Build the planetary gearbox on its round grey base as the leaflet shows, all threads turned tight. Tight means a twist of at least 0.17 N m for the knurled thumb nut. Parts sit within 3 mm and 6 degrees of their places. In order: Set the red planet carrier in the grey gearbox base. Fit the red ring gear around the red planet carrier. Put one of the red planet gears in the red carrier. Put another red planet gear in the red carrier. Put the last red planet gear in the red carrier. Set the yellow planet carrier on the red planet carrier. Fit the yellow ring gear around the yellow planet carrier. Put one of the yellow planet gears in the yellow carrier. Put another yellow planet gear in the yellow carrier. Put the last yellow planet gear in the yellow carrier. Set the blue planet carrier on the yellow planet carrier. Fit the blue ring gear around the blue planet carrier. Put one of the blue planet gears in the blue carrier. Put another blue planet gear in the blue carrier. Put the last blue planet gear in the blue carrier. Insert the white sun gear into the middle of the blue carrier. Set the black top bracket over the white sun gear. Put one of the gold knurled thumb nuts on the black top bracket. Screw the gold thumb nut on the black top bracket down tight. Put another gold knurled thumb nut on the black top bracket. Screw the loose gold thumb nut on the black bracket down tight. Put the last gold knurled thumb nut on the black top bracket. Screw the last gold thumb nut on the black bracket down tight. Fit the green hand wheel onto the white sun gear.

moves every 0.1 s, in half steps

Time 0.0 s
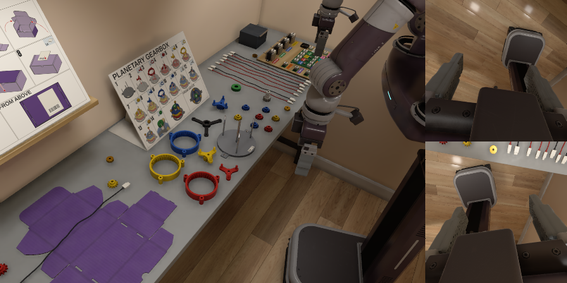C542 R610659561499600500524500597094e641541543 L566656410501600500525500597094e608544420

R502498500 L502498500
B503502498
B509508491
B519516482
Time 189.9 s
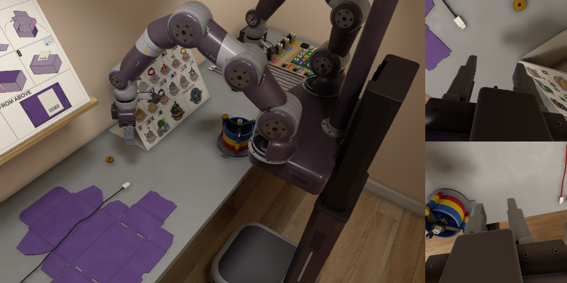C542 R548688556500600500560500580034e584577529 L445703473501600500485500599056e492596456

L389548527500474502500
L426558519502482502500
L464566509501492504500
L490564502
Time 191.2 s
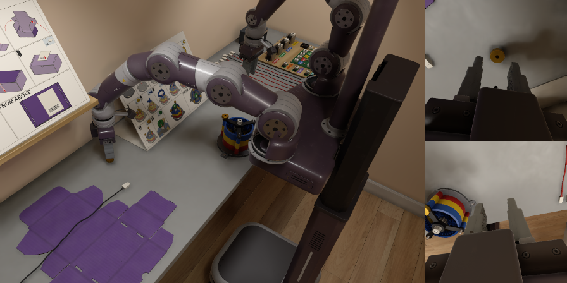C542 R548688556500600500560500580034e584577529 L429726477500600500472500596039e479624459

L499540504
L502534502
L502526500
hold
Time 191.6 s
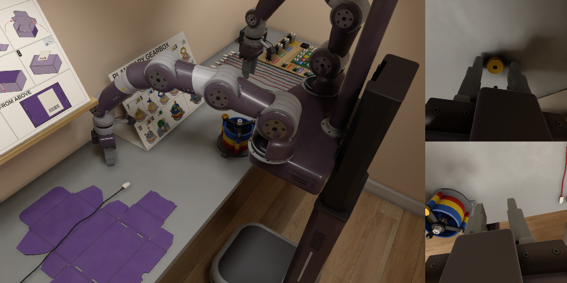C542 R548688556500600500560500580034e584577529 L428733478500600500472500596039e478630460

L502504498502500500477
hold
hold
hold
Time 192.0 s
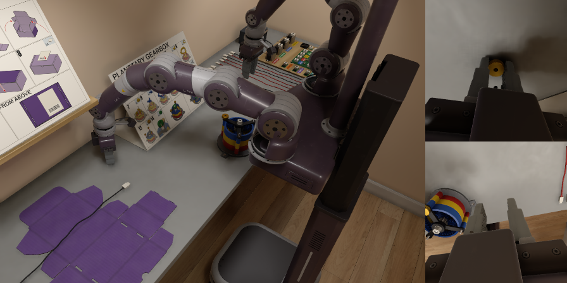C542 R548688556500600500560500580034e584577529 L428734478500600500472500596023e478631460

L502494500
L502476500500500500493
L502454500500500500504
L502430498
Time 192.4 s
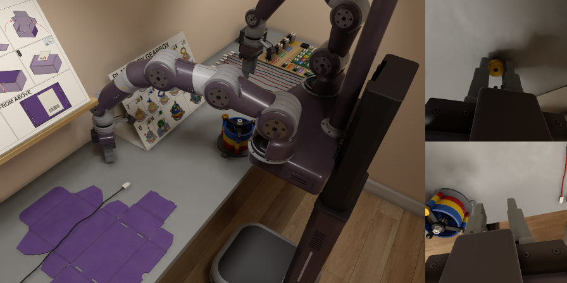C542 R548688556500600500560500580034e584577529 L428730478500600501472500596023e479627460

L504414499
L506406499
L516410498
L553424496498504498500
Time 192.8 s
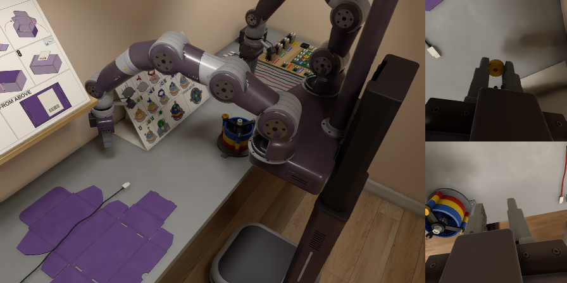C542 R548688556500600500560500580034e584577529 L429715478500600501472499596023e483613458

L592442492498508498500
L615454489500512500500
L623458489500512500500
L627460487498512498500
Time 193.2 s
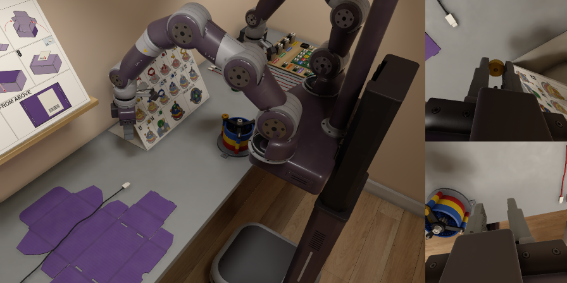C542 R548688556500600500560500580034e584577529 L450702476499600501479499598023e495594457

L627462489499512496500
L625464489499512496500
L623464489500512498500
L617464488500512498500
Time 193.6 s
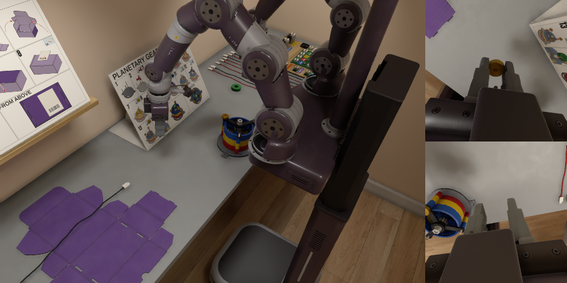C542 R548688556500600500560500580034e584577529 L475694473499600500488500599023e512580455

L607468488500510498500
L584476491498508498500
L560484493
L531490497500502498500
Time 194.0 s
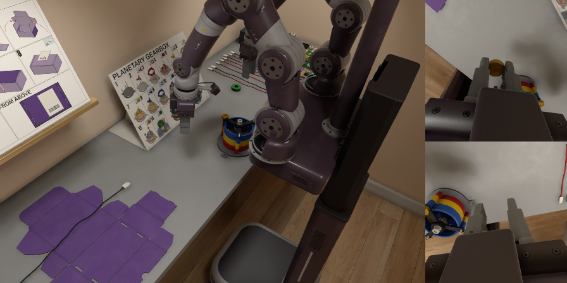C542 R549688556500600500560500580034e584577529 L493689472499600500494500600023e525572452

hold
hold
hold
hold
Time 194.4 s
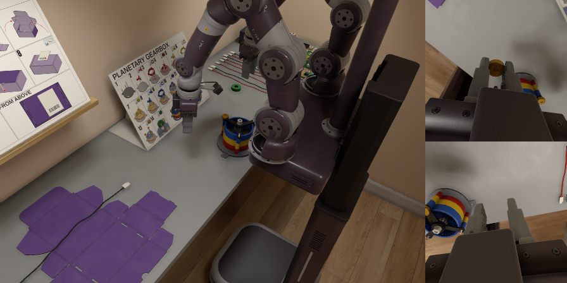C542 R548688556500600500560500580034e584577529 L494689471500600500494500600023e526572451

hold
B499495500
B498485500
B497474500
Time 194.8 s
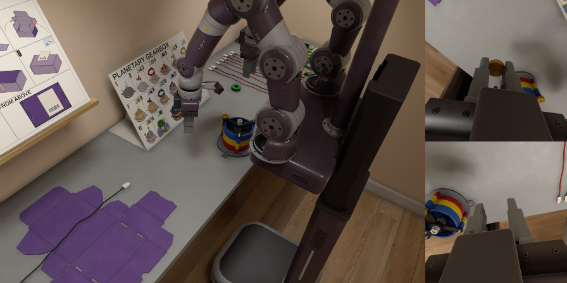C542 R550688557500600501560499580034e586577531 L495689473500600501494499600023e527572453

B495464499
B493455499
B492447499
B491439500
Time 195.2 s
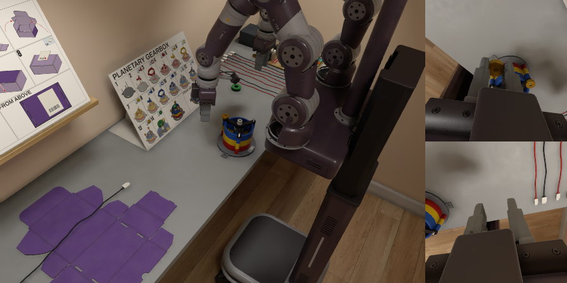C542 R564688573500600500560500580034e598577544 L510689489500600500494500600023e539572467

B491436500
B490432499
B490430499
B490431499
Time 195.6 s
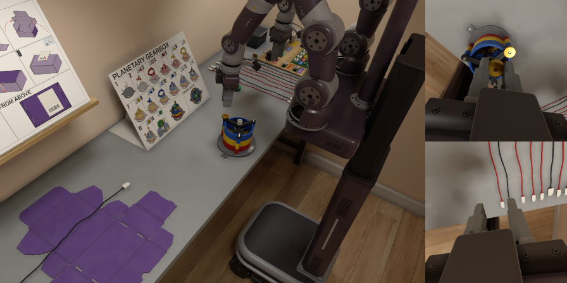C542 R584688594500600500560500580034e617577565 L529689511500600500494500600023e558572488

B490432499
B490436499
B491442500
B493450500
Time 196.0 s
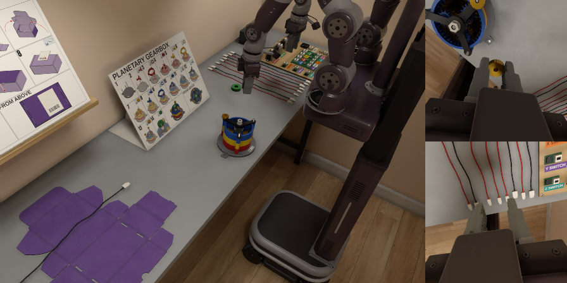C542 R600688612500600500560500580034e635577585 L545689528500600500494500600023e576572508

B494457499
B495467499
B497478500
B498488500
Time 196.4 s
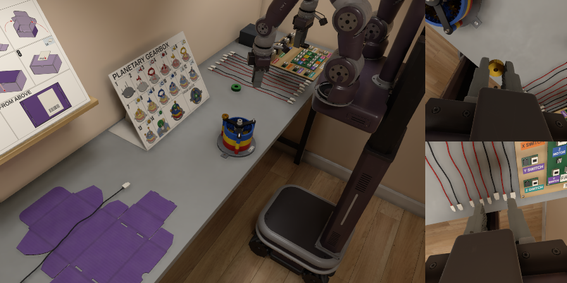C542 R611688624500600500560500580034e645577596 L556689540500600500494500600023e586572519

hold
hold
hold
hold
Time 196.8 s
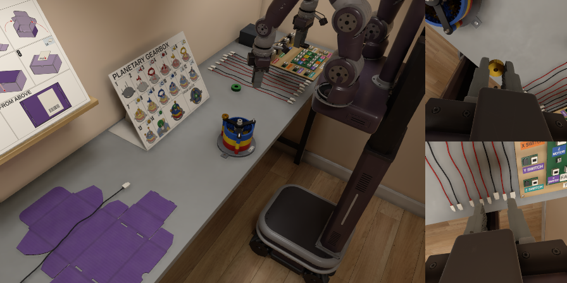C542 R610688623500600500560500580034e646577596 L555689539500600500494500600023e587572519

hold
R491508517500500500522 L503500494500482500500
R476518535 L502504484500460500500
R457530556500498500500 L500510476500434500500
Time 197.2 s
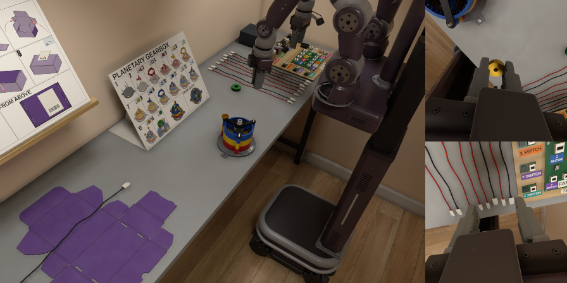C542 R607691628500600500560500580056e643579599 L556689538500600500476500597023e587572519

R444538572 L497512469500414500500
R436544585500496500500 L497514465500402500500
R433548593 L500514464500396500500
R433550595502496502500 L502512462500394500500
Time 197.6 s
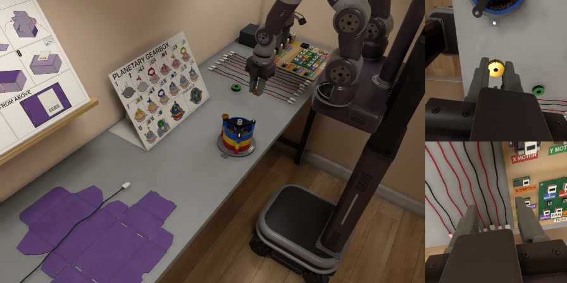C542 R595699644501600499558500581056e630591613 L555692532500600500424500565023e584573517

R433548595 L502512462498394500500
R431548595 L502514460498394500500
R431550595502498502500 L500514462500392500500
R436552587502496502500 L500514464500394500500
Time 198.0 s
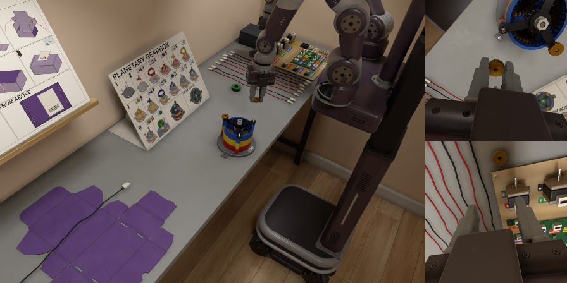C542 R581709663501600499557501582056e620608626 L555695524500600500400500494023e582574514

R446554575 L500514462500392500500
R466554547 L500518462500394500500
R487546520 L502522464500400500500
R497528504 L503530470498422500500
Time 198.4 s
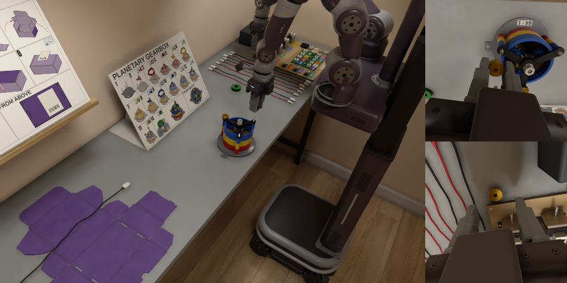C542 R574721674500600499556501583056e615626633 L554700516501600501437501422023e578576510

L501534478498448500500
L502524490500474500500
hold
hold
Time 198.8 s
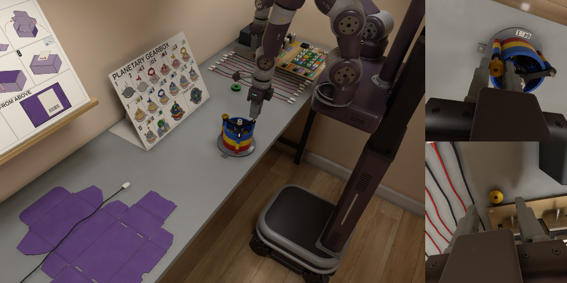C542 R573722674500600500556500583056e615626633 L554705514501600500451501413023e573580510

L502498498
hold
hold
R500498498
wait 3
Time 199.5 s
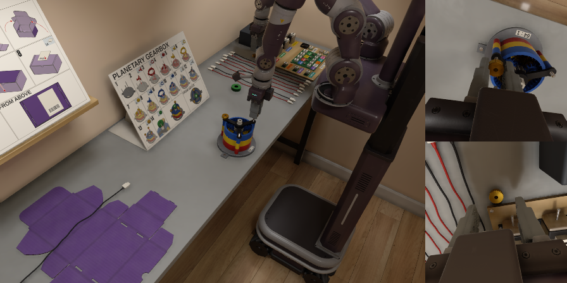C542 R573722674500600500556500583056e615626633 L554705514501600500451501413023e573580510

L501508496498500502500
L500516498
L502516498
L502512498
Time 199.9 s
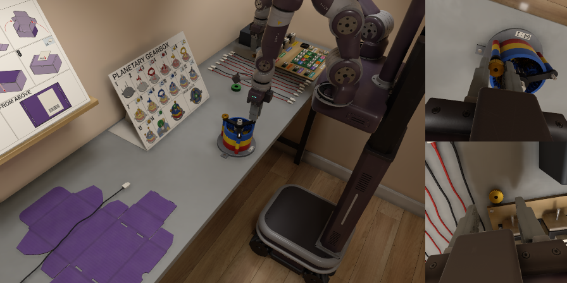C542 R573722674500600500556500583056e615626633 L554707514500600499451500413023e571582510

L502512498
L502514498
L502508498
hold
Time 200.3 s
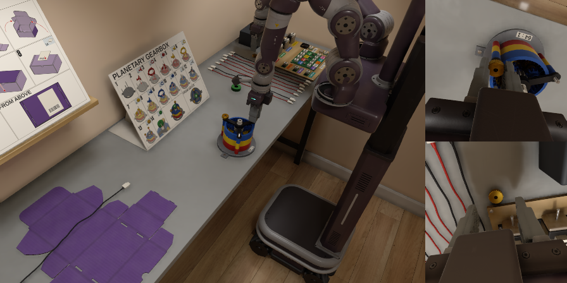C542 R573722674500600500556500583056e615626633 L554709514500600499451499413023e569583511

hold
hold
L503504496500546500500
L503504496500592500500
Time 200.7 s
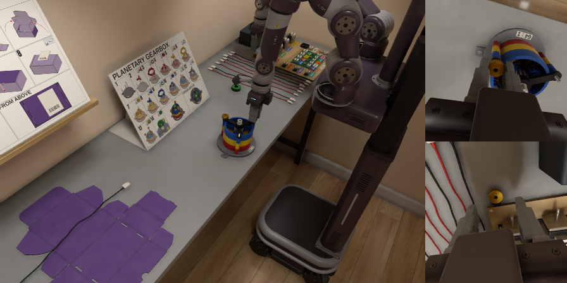C542 R573722674500600500556500583056e615626633 L554709514500600500442499419023e569583511

L503504496498612500500
L503504496498614500500
L503504496498614498500
L503504496498614498500
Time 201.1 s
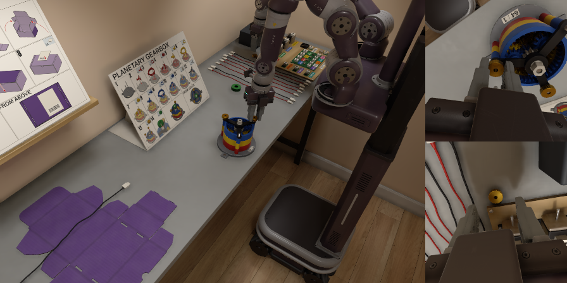C542 R573722674500600500556500583056e615626633 L554709514499600499401499485023e567583511

L503502496498618498500
L503502496498616498500
L503502496498616498500
L503502496498616500500
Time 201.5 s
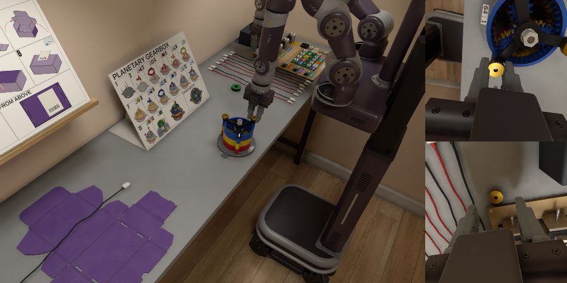C542 R573722674500600500556500583056e615626633 L554709514499600500422499563022e565582511

L503502496496618499500
L503502496496618499500
L503502494496616497500
L503502494496616497500
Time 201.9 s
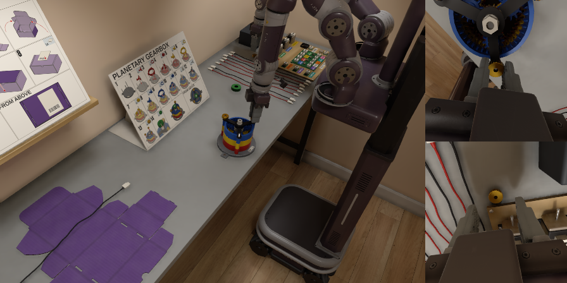C542 R573722674500600500556500583056e615626633 L554709514499600500493500600022e565582511

L503502494496616497500
R503496496 L501502494496616499500
L501502494496614499500
L501502494496614499500
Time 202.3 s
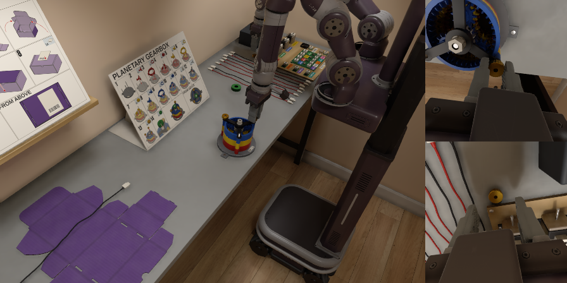C542 R573722674500600500556500583056e615626633 L554709514499600500568500573022e565582511

L501502494496616499500
L501502494496618499500
L501502494496614501500
L499502494496614501500
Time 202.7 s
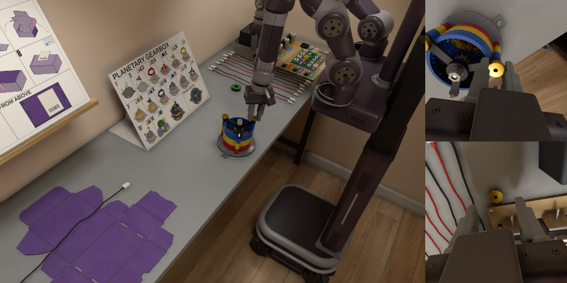C542 R573722674500600500556500583056e615626633 L554709514500600500600500510022e565582511

L499502494496616499500
L499502494496616499500
L499502496498616500500
L499502496498616502500
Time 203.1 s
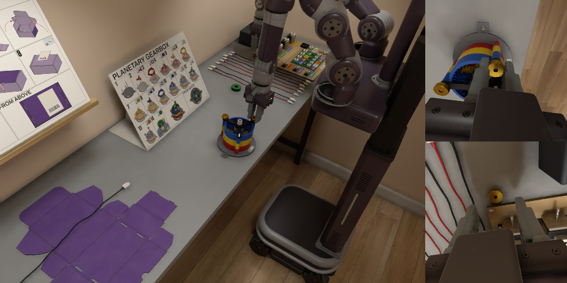C542 R573722674500600500556500583056e615626633 L555709514500600500568500426022e564583511

L499500496498614502500
L499500496498608502500
L499500496498572500500
R500498498
